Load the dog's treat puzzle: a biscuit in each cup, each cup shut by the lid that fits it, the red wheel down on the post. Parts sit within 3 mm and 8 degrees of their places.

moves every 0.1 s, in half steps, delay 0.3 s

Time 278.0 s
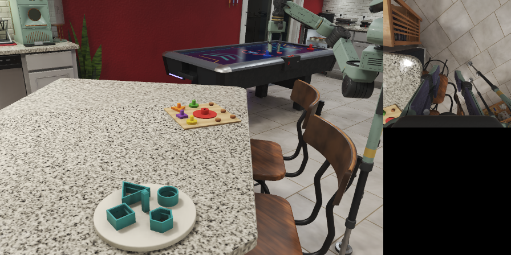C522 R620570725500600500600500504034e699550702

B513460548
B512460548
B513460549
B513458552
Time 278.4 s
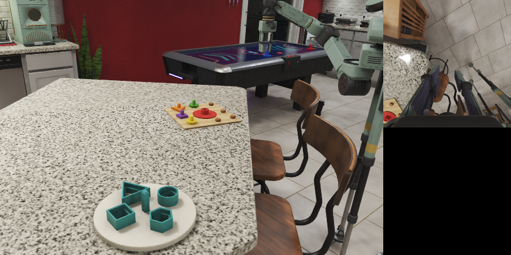C522 R606570723500600500598500519034e685550713

B514458551
B514456553
B514456553
B514456554
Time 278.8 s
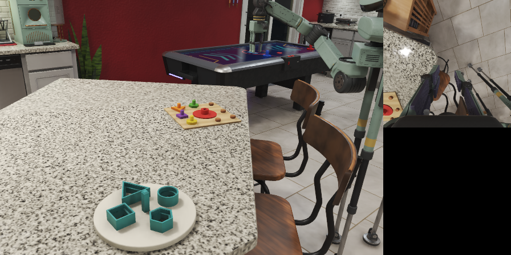C522 R594570719500600500595500532034e676550719

B515455556
B515454556
B514454555
B514454555
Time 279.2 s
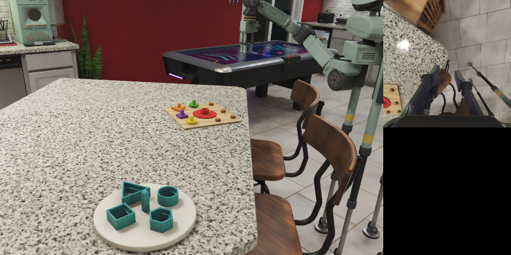C522 R578569711500600500587500549034e657550727

B515453557
B515454556
B515454556
B515455556
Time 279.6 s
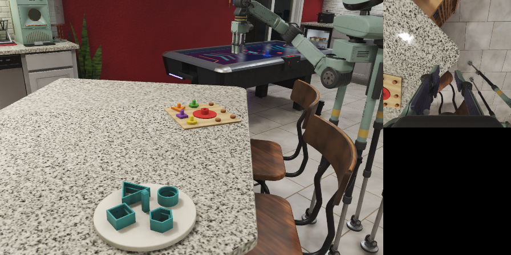C522 R566569703500600500578500563034e640550731

B514456555
B514455555
B514454555
B514456553
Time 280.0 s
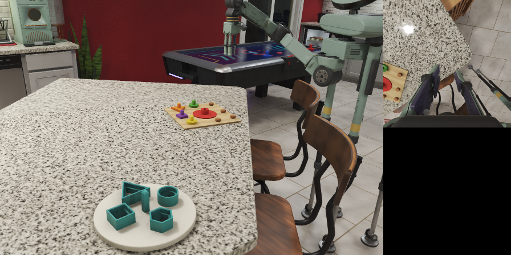C522 R556570693500600500568500574034e628550732

B514456554
B514457552
B514458550
B513459550
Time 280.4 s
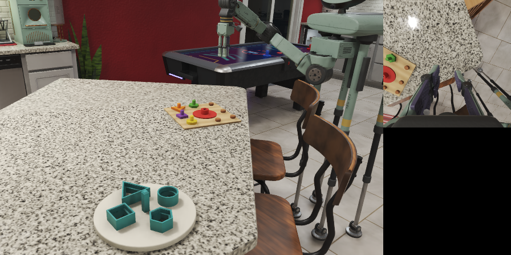C522 R546570678500600500553500585034e607550730

B512460550
B512460548
B512461546
B512462546
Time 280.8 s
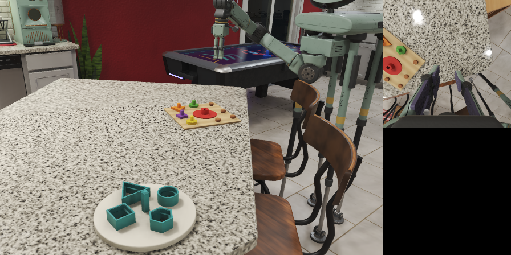C522 R540570665500600500539500592034e593550726

B511464544
B511466542
B510468540
B510468539
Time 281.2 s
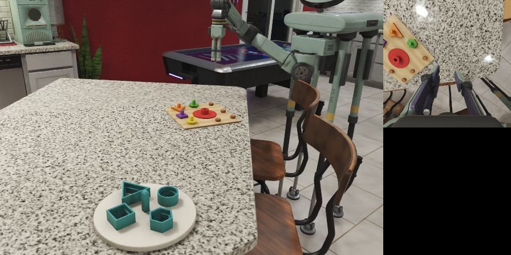C522 R536570655500600500528500596034e583550722

B509469537
B508471534
B508473532
B508474531
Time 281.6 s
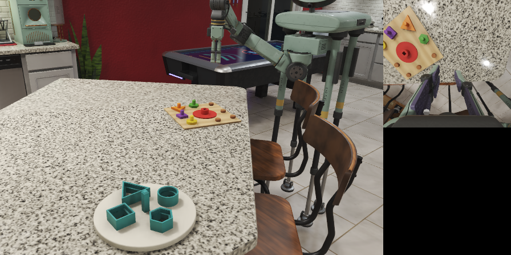C522 R534570642500600500515500599034e570550714

B507477528
B506479526
B506480525
B506481523
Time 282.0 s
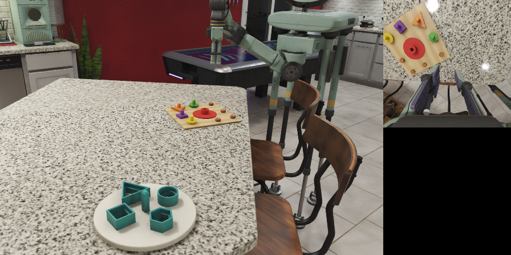C522 R533570635500600500506500600034e564550710

B505483520
B504485518
B503488515
B503490512
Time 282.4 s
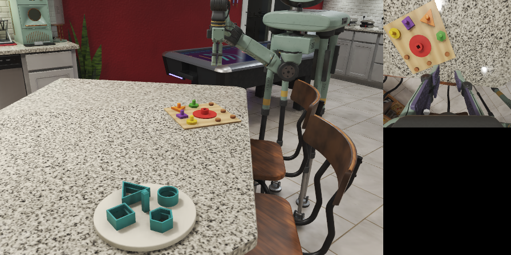C522 R533570627500600500498500600034e557550704

B502492510
B502493508
B501495506
hold
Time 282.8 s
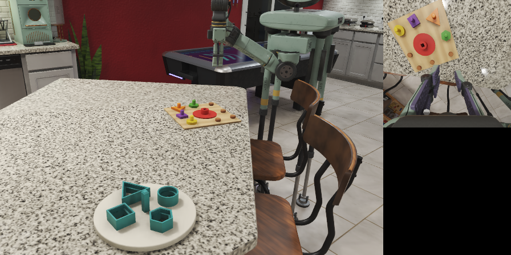C522 R534570624500600500495500600034e555550701

hold
hold
R498518505
R498538512500502500500
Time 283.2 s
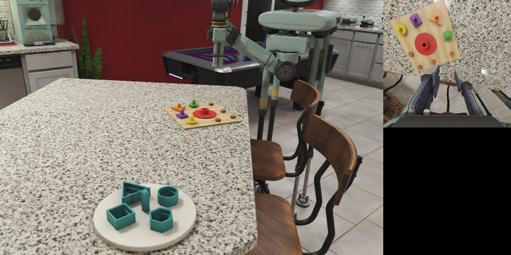C522 R534570622500600500493500600034e554550700

R498552516500514500500
R496554517500526500500
R496554517500532500500
R498556516500534500500
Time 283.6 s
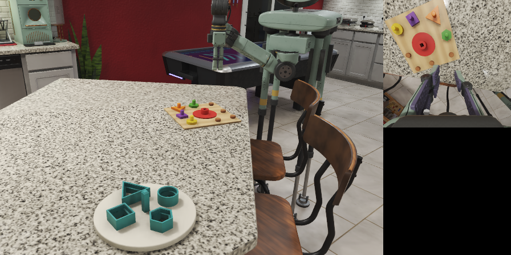C522 R534575624500600500495500600034e553552703

R498556516499536498500
R496556517499536498500
R497554514500536500500
R497556514500534500500
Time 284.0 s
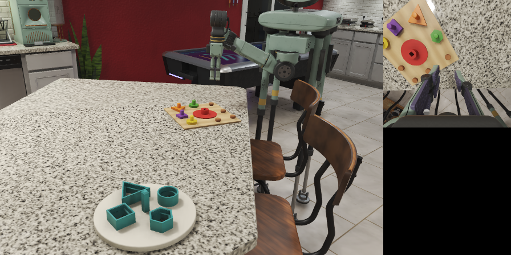C522 R533589628500600500523500597034e550558711

R497550510500520500500
R498542507
R501524502
hold
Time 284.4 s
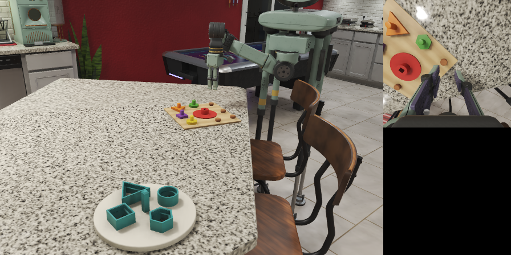C522 R532601631500600500544500590034e549561717

hold
R493512492
R486528486
R489542487
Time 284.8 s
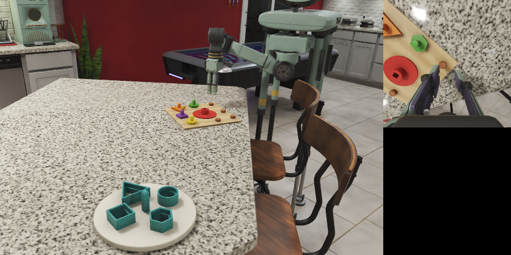C522 R532604631500600500544500590034e549563717

R495548493
R499546498
R500538500
R498520501
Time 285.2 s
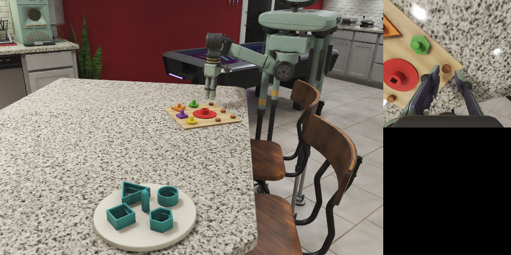C522 R530610629500600501544499590034e548566716

R500506500
hold
R500500500500500500485
hold
